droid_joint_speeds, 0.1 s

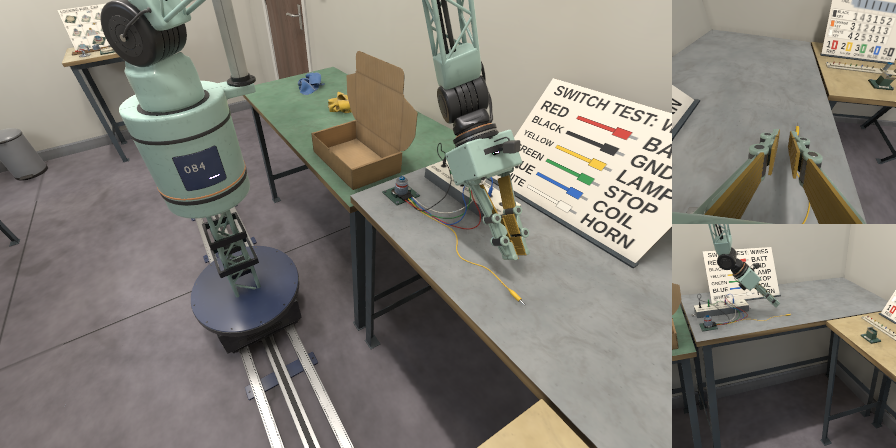R joints -45 59 103 -111 35 -25, 802 529 74, 69 -5 -72, -7 -100 1, 19. Torso joints 272. Base. Camera 1082 -14 613, -68 31 -67, 47 88 -6

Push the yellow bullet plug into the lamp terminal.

[-0.01, 0.31, 0.09, -0.58, 0.88, 0.67, 0.89, 0.000, 0.000, 0.000, 0.00]
